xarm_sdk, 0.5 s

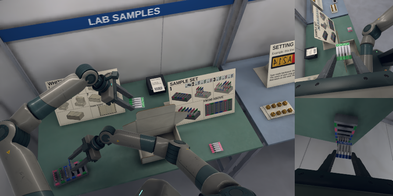R 517 319 140, -15 81 -57, -98 -18 0, 56. L 619 -24 423, -6 -57 -82, -99 11 0, 56. Base. Camera 13 33 1292, 57 -13 -81, -24 -97 -2
right.set_servo_cartesian([517.2, 318.6, 140.1, 179.8, 55.1, -80.0])
right.set_gripper_position(370)
left.set_servo_cartesian([618.7, -24.2, 423.4, 179.8, -35.3, -96.1])
left.set_gripper_position(370)
base.move(0.0, 0.0, 0.0)

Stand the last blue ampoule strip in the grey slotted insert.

right.set_servo_cartesian([520.3, 343.3, 139.1, 180.3, 54.7, -80.0])
right.set_gripper_position(331)
left.set_servo_cartesian([618.6, -24.9, 423.4, 179.8, -35.2, -96.1])
left.set_gripper_position(331)
base.move(0.0, 0.1, 0.0)
